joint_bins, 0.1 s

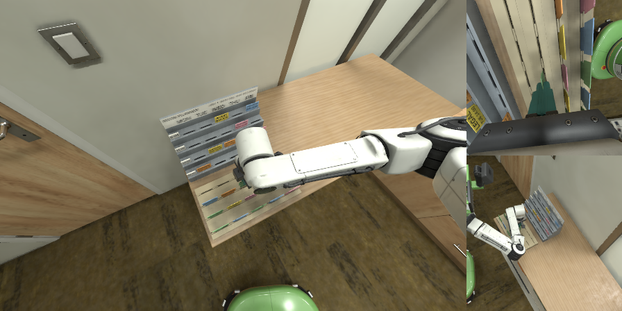R joints 40 72 -117 129 58 -82 -17, 683 130 72, 0 0 -100, -93 -37 0, 1. Torso joints 521. Base. Head -4 62. Camera 506 190 596, 47 -4 -88, -8 -100 0

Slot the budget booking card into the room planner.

123 133 138 128 139 124 129 0 128 128 128 128 128 128
